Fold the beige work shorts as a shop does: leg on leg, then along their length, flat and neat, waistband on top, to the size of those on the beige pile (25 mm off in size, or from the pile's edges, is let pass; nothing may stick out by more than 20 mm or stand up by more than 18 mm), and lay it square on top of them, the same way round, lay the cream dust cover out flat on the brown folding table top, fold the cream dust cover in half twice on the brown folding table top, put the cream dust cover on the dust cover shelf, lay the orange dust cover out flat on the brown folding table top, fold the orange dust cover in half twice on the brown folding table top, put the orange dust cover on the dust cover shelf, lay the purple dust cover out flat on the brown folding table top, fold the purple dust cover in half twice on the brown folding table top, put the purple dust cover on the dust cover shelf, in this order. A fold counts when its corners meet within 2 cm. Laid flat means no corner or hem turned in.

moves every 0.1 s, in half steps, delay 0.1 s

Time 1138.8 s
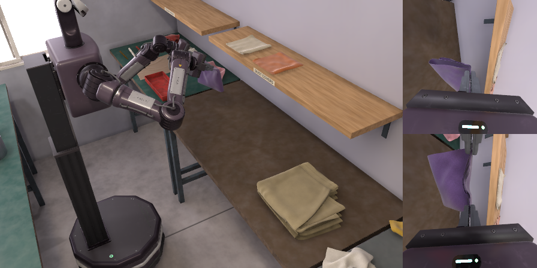C536 R502708673565550557538413532003e460700560 L488709701585550519548413511003e371738694

R519460528 L520460526
R512470520 L515468519
R505480512 L507480513
R500488504 L502490505
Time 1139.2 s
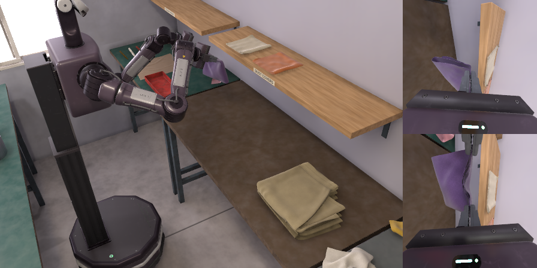C536 R506702678565550557538413533003e462698567 L492702705585550519548413511003e378735691

R497494501
hold
hold
L497498501
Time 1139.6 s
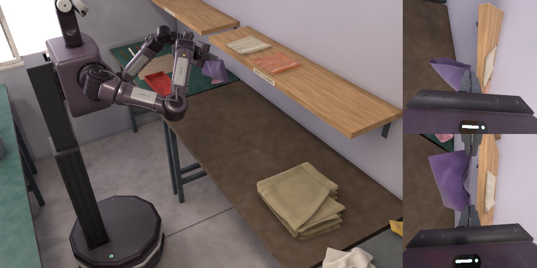C536 R506702678565550557538413533003e462697567 L492702706585550519548413511003e379735691

hold
hold
hold
hold
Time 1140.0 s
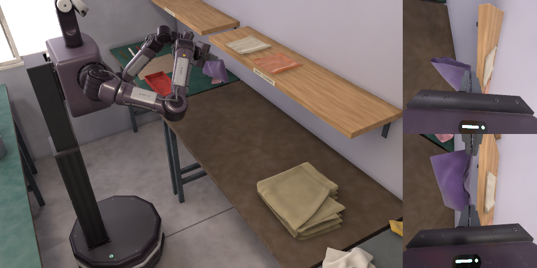C536 R506702678565550557538413533003e462697567 L492702706585550519548413511003e379735691

hold
hold
R497496501 L496496500
R497488501e501486503 L496488500e505488496
R496476498e502472501 L498476499e505474496
